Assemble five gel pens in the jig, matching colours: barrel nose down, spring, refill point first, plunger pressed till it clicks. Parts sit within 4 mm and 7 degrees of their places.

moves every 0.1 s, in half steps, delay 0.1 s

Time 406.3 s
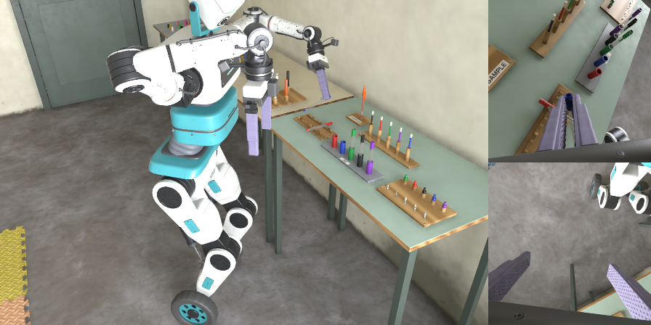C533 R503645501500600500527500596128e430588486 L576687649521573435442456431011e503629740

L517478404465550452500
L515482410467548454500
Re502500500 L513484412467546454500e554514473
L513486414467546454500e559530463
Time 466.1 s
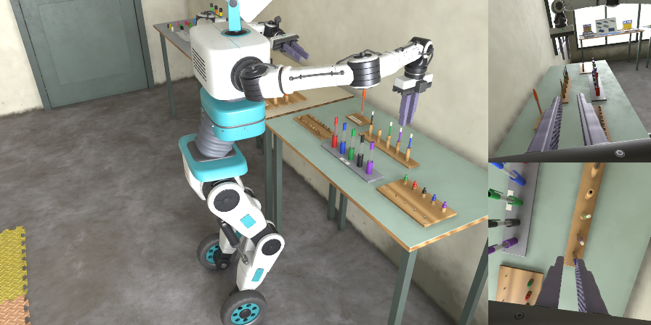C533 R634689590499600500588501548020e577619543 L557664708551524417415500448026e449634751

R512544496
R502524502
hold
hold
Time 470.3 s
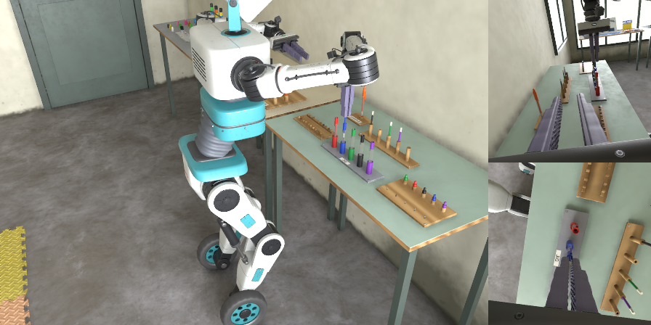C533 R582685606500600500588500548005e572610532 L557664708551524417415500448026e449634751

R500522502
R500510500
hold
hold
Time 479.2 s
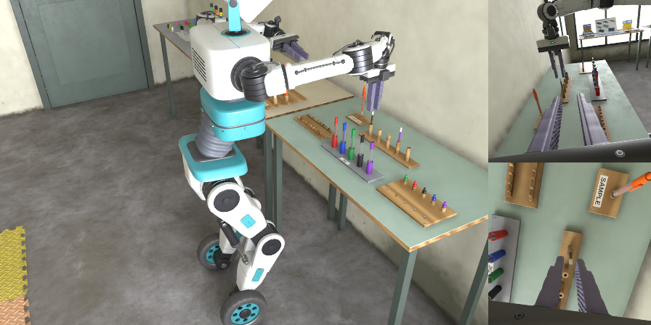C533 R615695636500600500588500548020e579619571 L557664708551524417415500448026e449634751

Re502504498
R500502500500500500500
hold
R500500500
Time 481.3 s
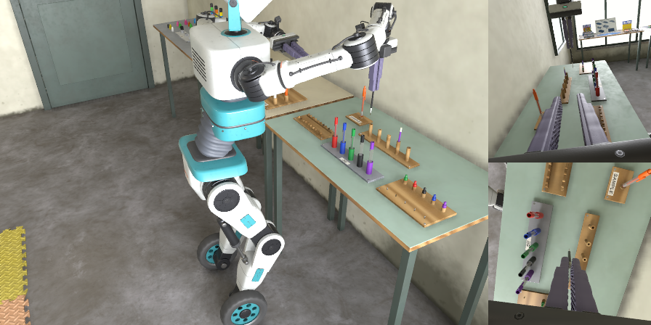C533 R605662609501600501588499548005e573603541 L557664708551524417415500448026e449634751

R448494379e456510385
R452498387e453518397
R463502415
R475502442
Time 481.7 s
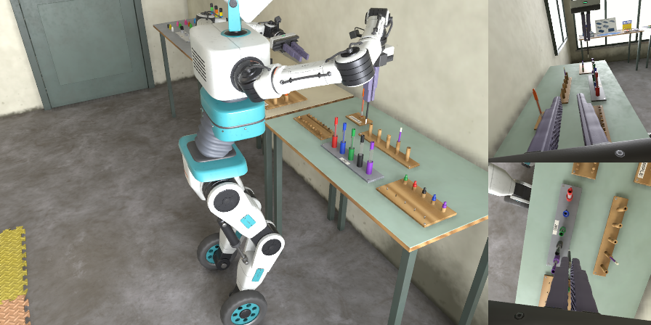C533 R594661585501600501588499548005e563606518 L556664707551524417415500448026e449634751

R488502472
hold
hold
hold
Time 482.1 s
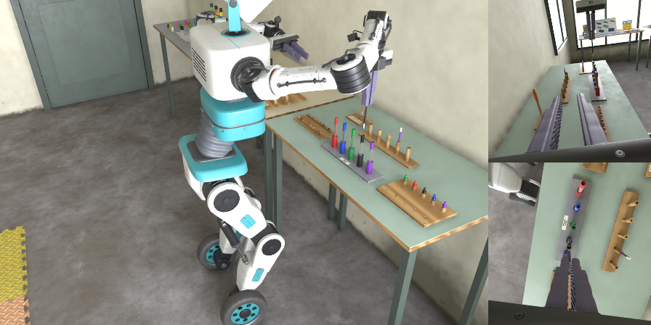C533 R593661583500600500588500548005e562607516 L557664708551524417415500448026e449634751

R500510498500500498500
R498522498
R498532500
R500538500
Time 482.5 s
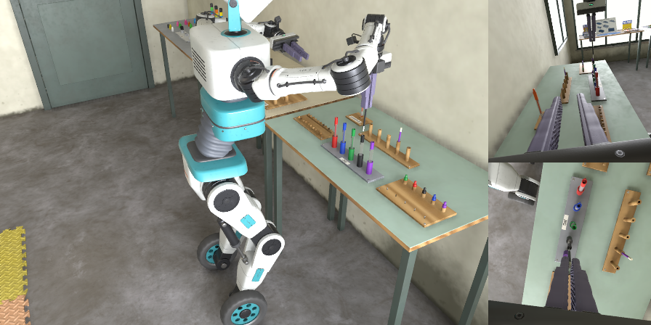C533 R593665582501600500588499548005e562608515 L557664708551524417415500448026e449634751

R502548500
R502556500
R500562500
R500564500e500514494
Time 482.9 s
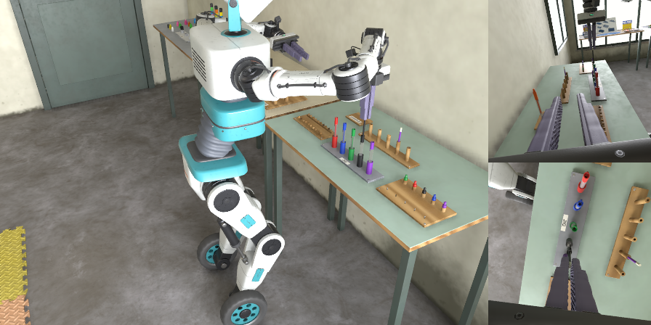C533 R593677582501600500588500548005e562613514 L557664708551524417415500448026e449634751

R500558500
R500548500
R500534500
R500522500
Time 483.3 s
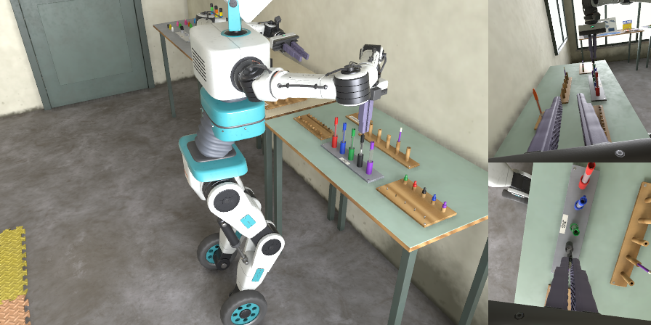C533 R593688582501600500588499548005e563616514 L557664708551524417415500448026e449634751

R500510500
R500504500
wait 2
R500500500500500500515
hold
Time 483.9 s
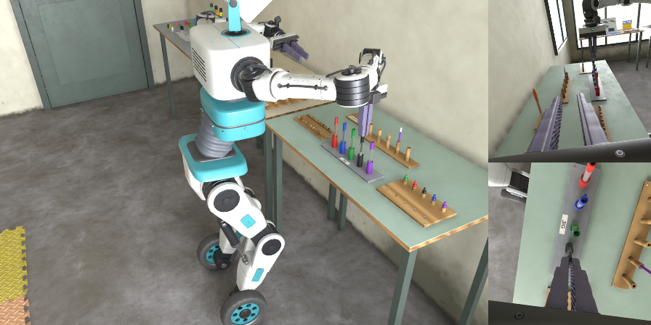C533 R593689582501600500588499548005e563616514 L557664708551524417415500448026e449634751

hold
hold
R502496500
R510482506
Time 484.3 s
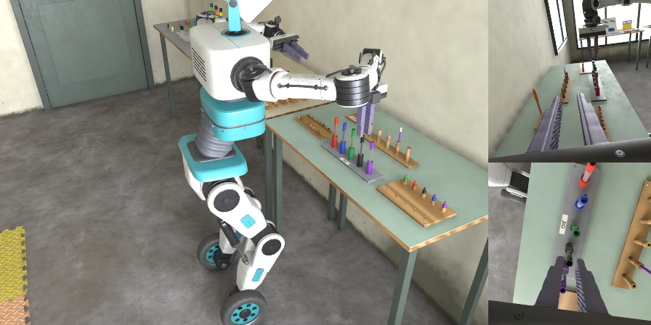C533 R593689582501600500588499548020e563616514 L557664708551524417415500448026e449634751

R526470512
R556472525
R587480541
R603490549e545490581
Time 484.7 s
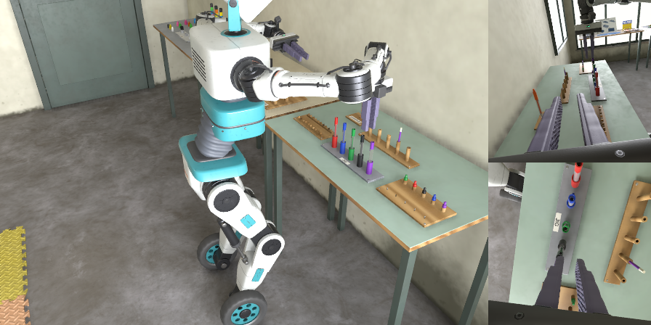C533 R602684587501600500588499548020e568614522 L556664707551524417415500448026e449634751

R605498549e543494589
R603512547e539508591
R595526543e533516590
R566542529
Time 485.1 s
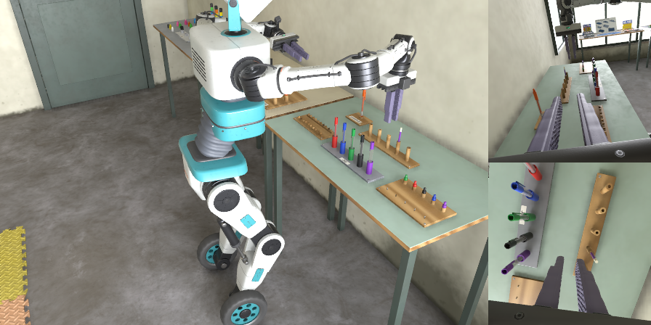C533 R624685597500600500588500548020e577615542 L557664708551524417415500448026e449634751

R538554515500500498500
R516552506
R506538502
R500518500
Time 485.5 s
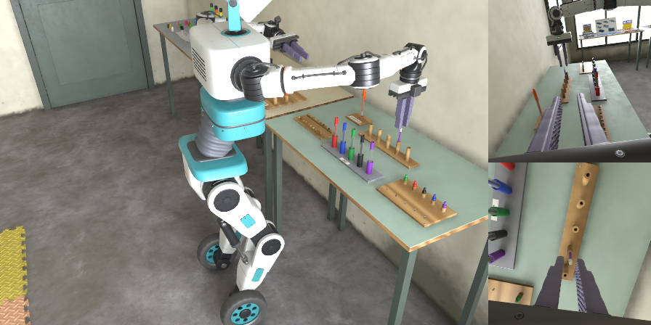C533 R632695600500600500588500548020e579620548 L557664708551524417415500448026e449633751

R500506500
hold
hold
R500500500500500500486
hold
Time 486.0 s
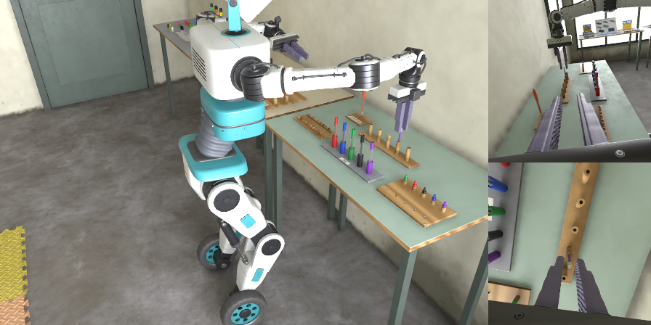C533 R632697600500600500588500548020e579621548 L557664708551524417415500448026e449633751

hold
hold
R500496500
R500478500
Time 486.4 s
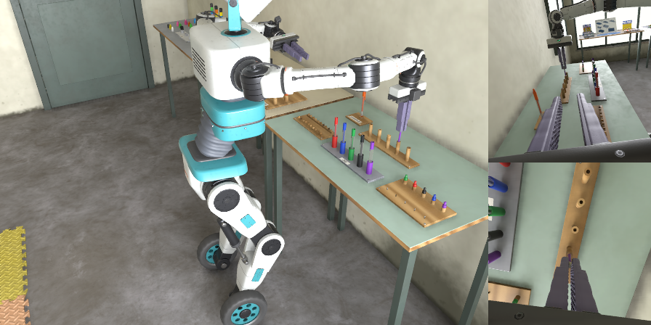C533 R632696600500600500588500548005e579621548 L557664708551524417415500448026e449633751

R500452500
R500422500
R498402498e492456502
R486396488e488448492
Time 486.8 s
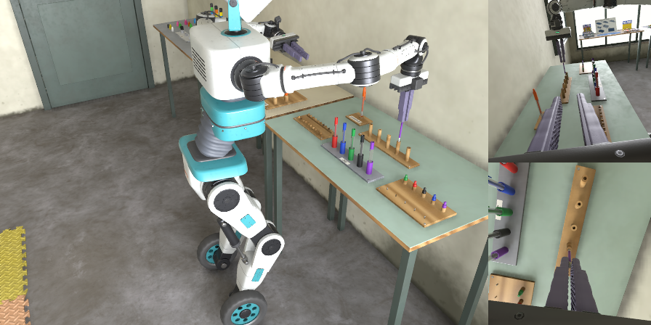C533 R632681600501600500588499548005e578614547 L557664708551524417415500448026e449634751

R470404474e482452470
R447426453e473466434
R429448437e465480410
R419468427e457492401
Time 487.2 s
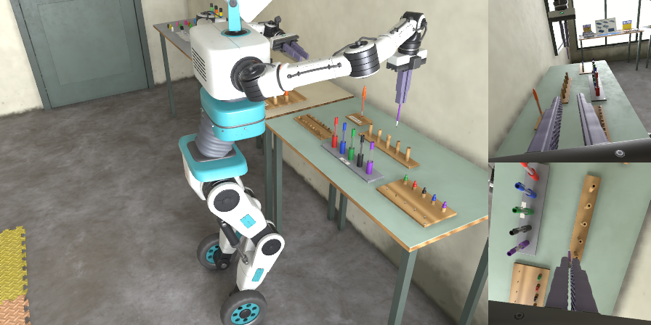C533 R621664591501600500588499548005e572606534 L557664708551524417415500448026e449634751

R415482425e453506403
R417492427e451510413
R425496435
R441500451
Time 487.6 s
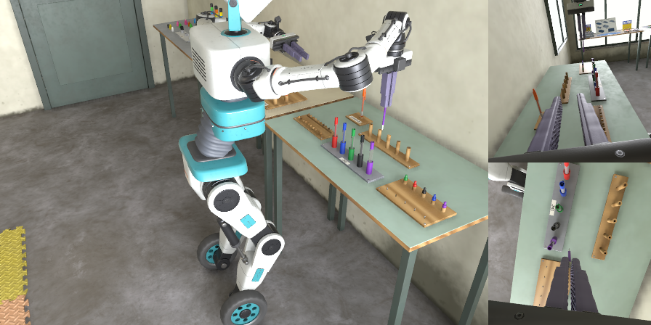C533 R604661575501600500588499548005e561608514 L557664708551524417415500448026e449634751

R462502469
R482502484
hold
hold
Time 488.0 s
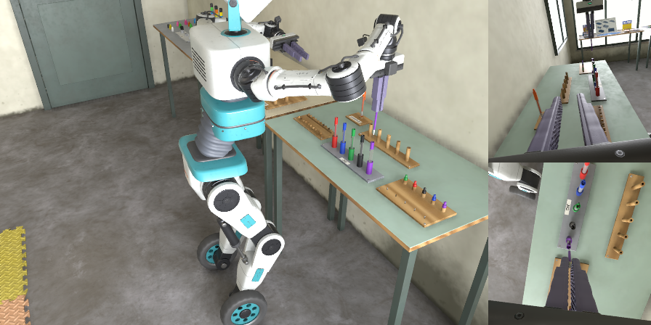C533 R599661571500600500588500548005e558610510 L557664708551524417415500448026e449634751

R500502500
hold
R500512498
R498522498500500498500
R498530498
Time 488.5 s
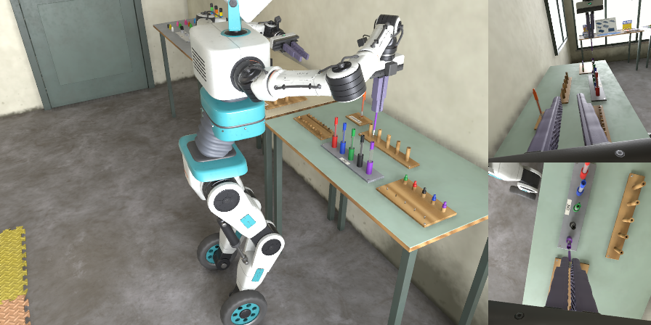C533 R598663571501600500588499548005e558611509 L557664708551524417415500448026e449634751

R500536500
R500548500
R500556500
R502562500
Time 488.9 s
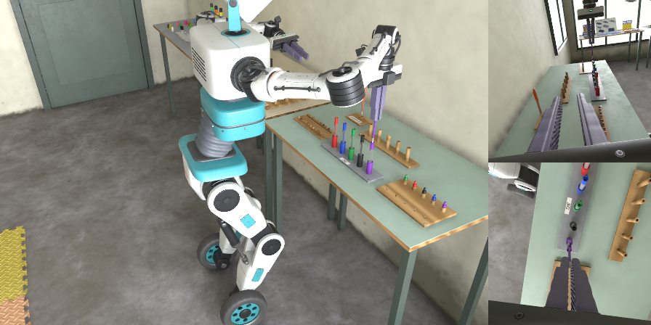C533 R598674571501600499588499548005e557614508 L557664708551524417415500448026e449634751

R502564500
R500560500e498514494
R500548500e500510498
R500534500e500508498
